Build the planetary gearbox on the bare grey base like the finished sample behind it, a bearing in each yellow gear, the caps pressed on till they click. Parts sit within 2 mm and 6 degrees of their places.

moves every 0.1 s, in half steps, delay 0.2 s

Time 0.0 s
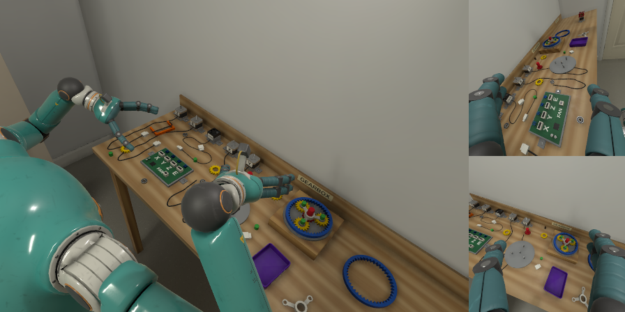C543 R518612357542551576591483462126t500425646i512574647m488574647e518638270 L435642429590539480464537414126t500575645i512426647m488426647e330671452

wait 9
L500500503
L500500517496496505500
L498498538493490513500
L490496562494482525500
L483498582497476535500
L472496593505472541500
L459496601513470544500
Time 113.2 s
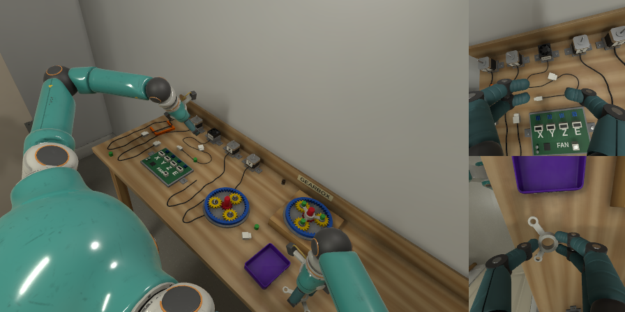C543 R552675322501600501575499566024t500479645i512520646m488521646e553606248 L470658459534584543558518421049t500534630i512468631m488468631e376614444

R436476599507496493500
R435484601513496492500
R433492600517496493500e518504609
R434496598523496492500e507502603
R434502598529494491500e500502596
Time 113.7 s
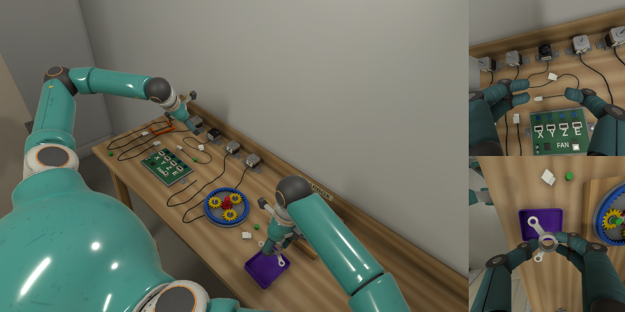C543 R536665348505600506572492569024t500479645i512520646m488521646e563609276 L470658459533584543558518421049t500534630i512468631m488468631e376615444

R434506598529494494500e497512594
R437510598524496498500e492520597
R439512599515496503500e482518603
R443520592489496509500e469516615
R452526581466496513500e455514621
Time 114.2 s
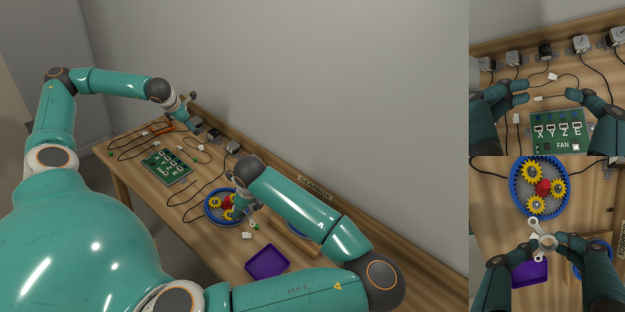C543 R518665375511595529568472568024t500479645i512520646m488521646e563611304 L470658459533584543558518421049t500534630i512468631m488468631e376615444

R466530557462496512500
R481528533470496508500
R492522514481498506500
R499514504488500503500
R502508501
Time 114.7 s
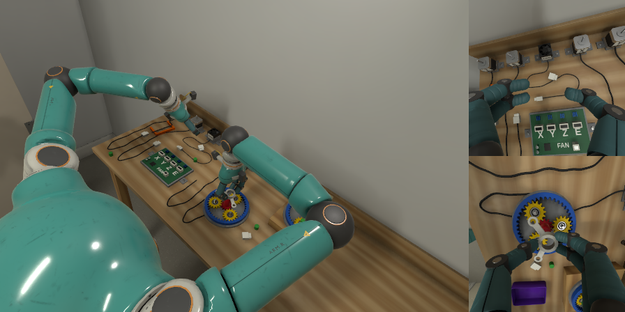C543 R507672393501600506567495574024t500479645i512520646m488520646e553615331 L470658460533584543558518421049t500534630i512468631m488468631e376615444

hold
hold
hold
R500500500
hold
hold
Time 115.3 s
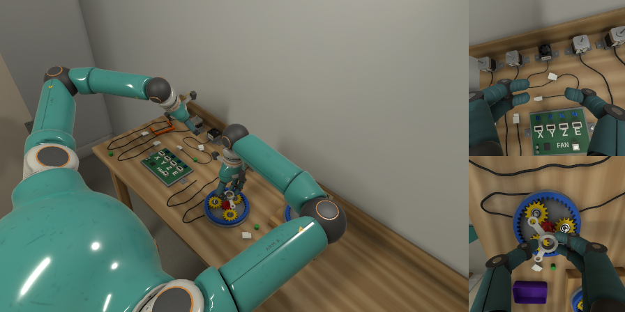C543 R506674394500600500567500574024t500479645i512520646m488520646e552617334 L470658459533584543558518421049t500534630i512468631m488468631e376615444

hold
R496502502498502499500
R495506504
R495506504500502497500
R496506502500502497500
R497504500498502499500
R500506500
R500510500
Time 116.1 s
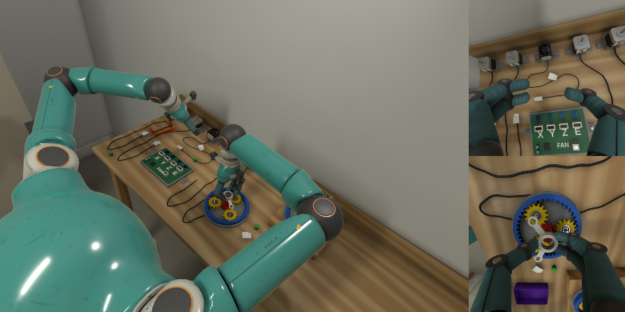C543 R505675395502600499569499573024t500479645i512520646m488520646e550617335 L470658459533584543558518421049t500534630i512468631m488468631e376615444

R500512500
R500512500
R500510500
R500510500
R500512500
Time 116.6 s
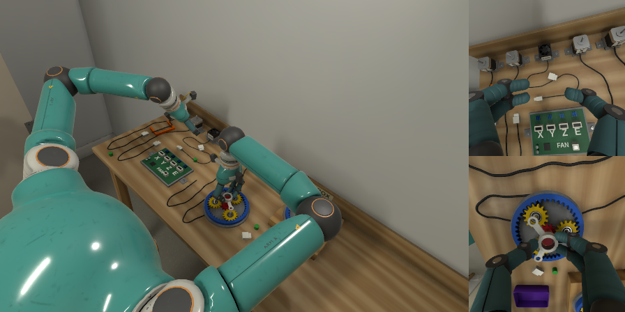C543 R505678395502600499569500572024t500479645i512520646m488520646e550618336 L470658459533584543558518421049t500534630i512468631m488468631e376615444

R500512500
R500510500
R500510500
R500512500
R500512500
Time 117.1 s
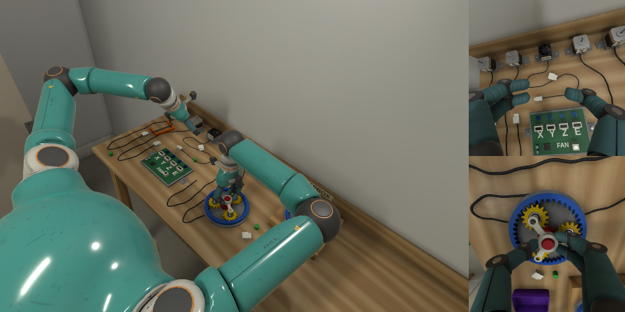C543 R505681395502600499569500572024t500479645i512520646m488520646e550620336 L470658459533584543558518421049t500534630i512468631m488468631e376615444

R500510500
R500510500
R500512500
R500512500
R500508500
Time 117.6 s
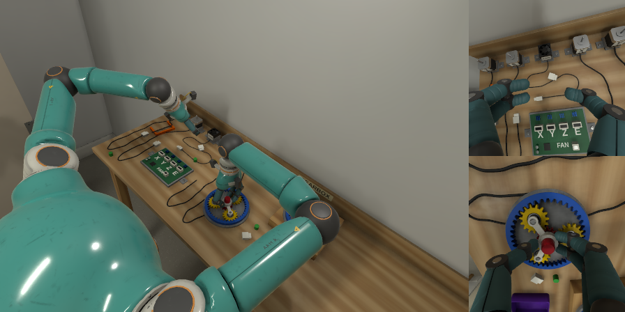C543 R505684395502600499569500572024t500479645i512520646m488520646e550622336 L470658459533584543558518421049t500534630i512468631m488468631e376615444

hold
hold
Rt500509497i500493498m500493498
R500498500t500503499i500498499m500497499
Rt500499500i500501500m500501500
Rt500498500i500502500m500502500
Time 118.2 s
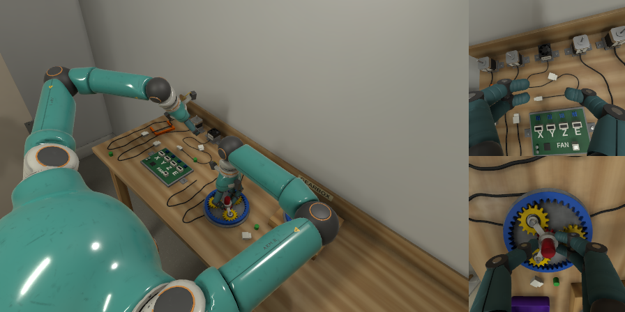C543 R505686395502600499569500572024t500479645i512520646m488521646e550623336 L470658459533584543558518421049t500534630i512468631m488468631e376615444

Rt500497500i500503500m500503500
R500498500t500496500i500504500m500504500
R500492500t500495500i500505500m500505500
R500486500t500496500
R500478500t500497500i500503500
R500470500e497474500
